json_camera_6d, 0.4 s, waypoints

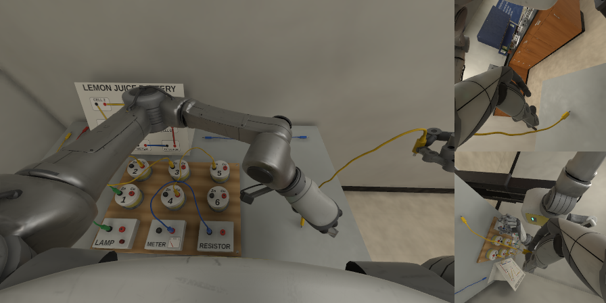R 358 -12 304, -68 -10 73, -60 64 -47, 0, tips 18 40 123, 19 62 124, 7 48 72, -11 45 64. L 221 162 419, 45 36 81, -60 -55 58, 13, tips 16 -30 122, 18 -71 124, 7 -47 80, -11 -43 72. Base. Camera 616, 0 -59 -81
{"right": {"position": [0.358, -0.012, 0.304], "rotation": [0.422, 0.759, 0.496, -0.605, 0.643, -0.469], "gripper": 0.000, "thumb": [0.018, 0.040, 0.123], "index": [0.019, 0.062, 0.124], "middle": [0.007, 0.048, 0.072], "ring": [-0.011, 0.045, 0.064]}, "left": {"position": [0.221, 0.162, 0.419], "rotation": [-0.656, 0.754, 0.030, -0.604, -0.548, 0.579], "gripper": 0.013, "thumb": [0.016, -0.030, 0.122], "index": [0.018, -0.071, 0.124], "middle": [0.007, -0.047, 0.080], "ring": [-0.011, -0.043, 0.072]}, "base": [0.000, 0.000, 0.000]}

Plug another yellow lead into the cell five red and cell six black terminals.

{"right": {"position": [0.365, -0.009, 0.302], "rotation": [0.423, 0.759, 0.495, -0.604, 0.643, -0.470], "gripper": 0.000, "thumb": [0.017, 0.044, 0.121], "index": [0.020, 0.058, 0.122], "middle": [0.007, 0.048, 0.071], "ring": [-0.011, 0.045, 0.064]}, "left": {"position": [0.238, 0.171, 0.433], "rotation": [-0.674, 0.738, 0.019, -0.608, -0.569, 0.554], "gripper": 0.013, "thumb": [0.017, -0.030, 0.122], "index": [0.018, -0.071, 0.124], "middle": [0.007, -0.047, 0.080], "ring": [-0.011, -0.043, 0.072]}, "base": [0.000, 0.000, 0.000]}
